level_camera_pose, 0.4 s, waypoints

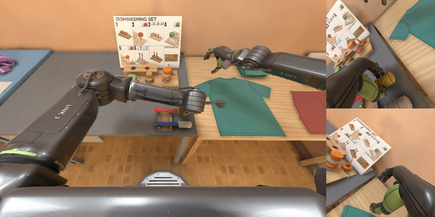R 242 371 543, -17 90 40, -35 -43 83, 67, tips 15 6 124, 24 88 126, 6 87 125, -10 40 66, -21 39 60. L 101 483 333, -5 100 0, -1 -1 -100, 25, tips 15 -25 124, 24 -66 126, 6 -66 125, -10 -42 56, -22 -41 51. Base. Head 0 54. Camera 1372, 0 82 58, 100 0 0
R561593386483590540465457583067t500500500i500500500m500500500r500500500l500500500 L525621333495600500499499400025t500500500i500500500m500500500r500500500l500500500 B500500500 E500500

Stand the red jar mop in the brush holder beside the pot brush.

Ri500501500m500501500r500500499 L515596341538592512512508401010t503474491i497514496m500512496 E501500
